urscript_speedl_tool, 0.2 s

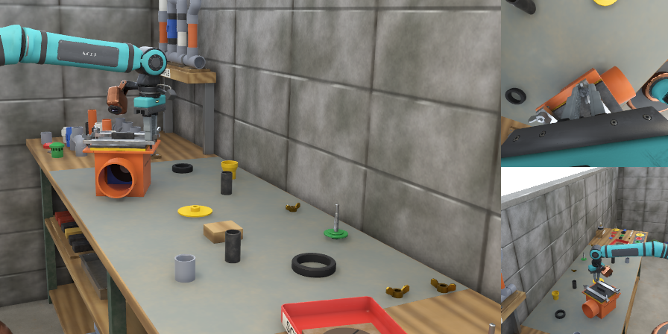R -296 360 1836, 0 100 0, -37 0 -93, 17. Camera 547, 1 24 97, 100 -2 0

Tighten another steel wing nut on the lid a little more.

speedl(in_tool([0.000, 0.000, 0.000, 0.00, 0.00, 1.68]), a=5)
rq_move(255)
